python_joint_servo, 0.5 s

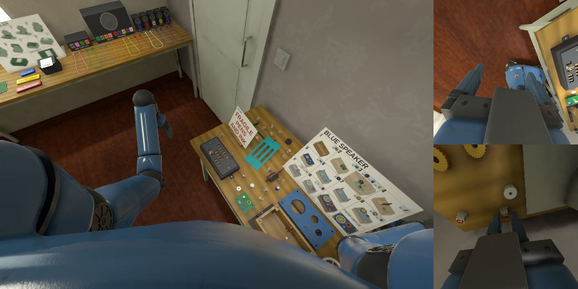R joints 69 23 62 6 -70 162, 295 -712 791, 18 -19 -96, 79 61 3, 26. L joints 19 21 94 0 -114 -19, 521 368 942, 0 0 -100, 0 -100 0, 94. Torso joints 732. Base. Camera 97 11 1642, 50 9 -86, 17 -98 0
right.servo_j([1.204, 0.394, 1.078, 0.108, -1.227, 2.835])
right.gripper.move(0.026)
left.servo_j([0.333, 0.359, 1.634, 0.000, -1.993, -0.332])
left.gripper.move(0.094)
torso.move(0.732)
base.move(0.000, 0.000, 0.000)

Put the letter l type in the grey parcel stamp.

right.servo_j([1.204, 0.398, 1.057, 0.109, -1.209, 2.833])
right.gripper.move(0.017)
